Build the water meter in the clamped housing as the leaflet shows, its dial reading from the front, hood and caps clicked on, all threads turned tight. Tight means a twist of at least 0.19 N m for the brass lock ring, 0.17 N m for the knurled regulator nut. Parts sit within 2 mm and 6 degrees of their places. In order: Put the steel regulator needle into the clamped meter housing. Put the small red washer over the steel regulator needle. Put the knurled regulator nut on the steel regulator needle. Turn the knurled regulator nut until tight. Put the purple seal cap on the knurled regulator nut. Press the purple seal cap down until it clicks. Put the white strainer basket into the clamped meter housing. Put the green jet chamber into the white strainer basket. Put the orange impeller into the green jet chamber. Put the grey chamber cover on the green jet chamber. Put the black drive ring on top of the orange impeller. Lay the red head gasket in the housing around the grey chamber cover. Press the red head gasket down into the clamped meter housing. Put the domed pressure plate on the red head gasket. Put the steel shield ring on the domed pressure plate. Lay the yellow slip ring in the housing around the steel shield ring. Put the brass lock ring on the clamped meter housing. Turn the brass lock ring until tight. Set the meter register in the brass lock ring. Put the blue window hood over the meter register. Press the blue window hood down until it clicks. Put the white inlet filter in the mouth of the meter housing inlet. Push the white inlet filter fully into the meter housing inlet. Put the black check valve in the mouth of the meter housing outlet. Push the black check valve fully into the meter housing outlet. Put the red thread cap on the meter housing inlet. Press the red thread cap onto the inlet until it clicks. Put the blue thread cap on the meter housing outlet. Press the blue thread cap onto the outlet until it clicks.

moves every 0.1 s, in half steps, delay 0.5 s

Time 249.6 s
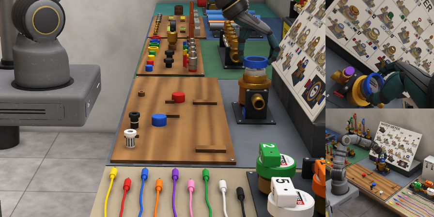C519 R557574563500600500598500478051t513507604i520569605m506570605e461495582

R500516498
R502516500
R502516500
R500516500t500517499i499493500m500492499
R500514498t500508500i500497500m500496500
Rt500499500i500500499m500499500
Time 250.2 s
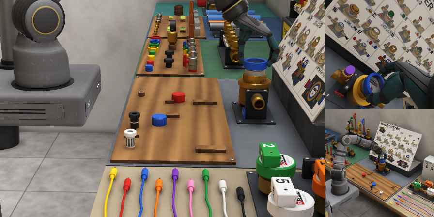C519 R557576563500600500597500478051t513507604i520569605m506570605e462495582

Ri500501500m500501500
Rt500499500i500502500m500502500
R500502500t500498500i500502500m500502500
Rt500497500i500503500m500503500
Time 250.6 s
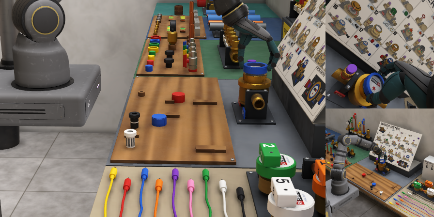C519 R557578563500600500597500478051t513507605i520570605m506570605e463496582

Rm500503500
Rt500499500i500503500m500503500
Rt500501500
Rt500501500
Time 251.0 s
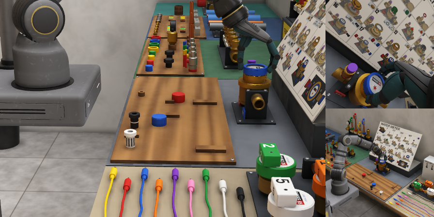C519 R557579563500600500597500478055t513504604i520572605m506572605e463496582

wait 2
R500484498
R500472496t500503500i499497500m500497500
R500472496t500509500i499491500m500492500
Rt500504500i500496500m500495500
Rt500506500i500497500
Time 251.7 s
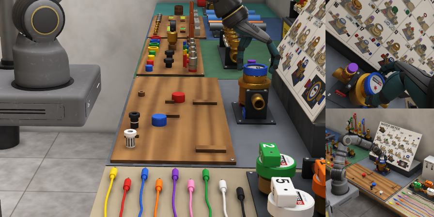C519 R557579563500600500597500478061t513503604i521576605m506575605e463496582

R500496500t500501500i500498500m500498500
Rt500504500i500495500m500495500
Rt500504500i500495500m500495500
Rt500504500i500496500m500496500
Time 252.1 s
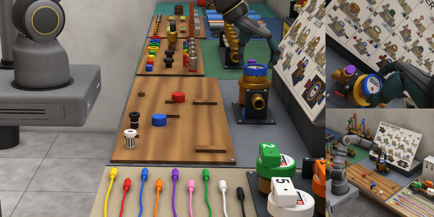C519 R557576563500600500597500478050t513508605i520570605m506570605e462496582

Rt500503500
Rt500509499i500495500m500495499
Rt500501500i500499500m500499500
Ri500501500m500501500
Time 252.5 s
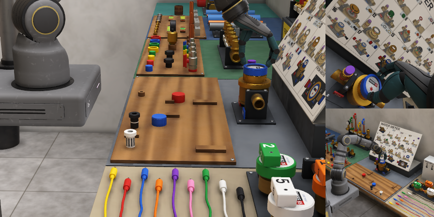C519 R557575563500600500597500478043t513511605i520567605m506567605e462495582

R500500498
R500506498
R500512498
R500516498
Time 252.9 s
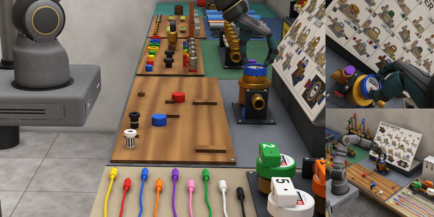C519 R557575563500600500597500478032t513517604i520562605m506562605e462495582

R500520500
R500526500
R500530500
R498530498t500501500
hold
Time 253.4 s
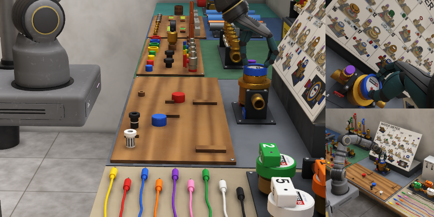C519 R557576563500600500597500478036t513515604i520564605m506563605e462496582

hold
hold
R498504498500498502500t500498501i500504501m499505501
R494482496t500502501i500499501m500500501
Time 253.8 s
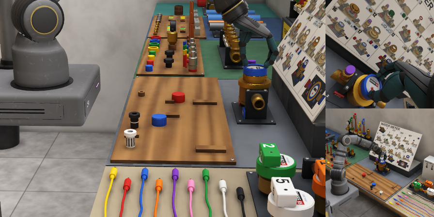C519 R557576563501600500597499478037t513514604i520563605m506563605e463496582

R471470477500494502500t500505500i500498500m500498500
R442464453500490500500t500511498i500493499m500493499
R413478432500486500500t500501500i500499500m500499500
R398502421500484500500t500497500i500501500
R392520418500482500500
R390530416500484500500
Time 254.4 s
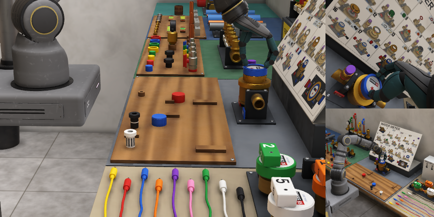C519 R557576563500600501598500478037t513515605i520564606m505565605e462496581

R390534416498484500500
R390534414498486500500
R390536414498484502500
R390536414500484502500
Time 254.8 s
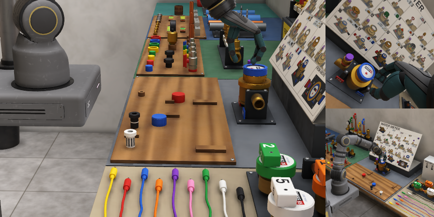C519 R547572555500600500599500484030t513519604i520561605m505562605e453490574

R390536414500484500500
R392536416500484500500
R392536416500486500500
R392536416498486500500
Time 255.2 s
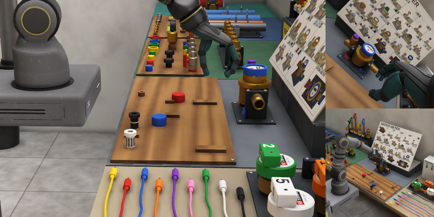C519 R530577542500600500600500492033t513517604i520562605m505562605e444487566

R390536414498486500500
R392536416500486500500
R402532423500486500500e542516464
R417528436500488502500e542516464
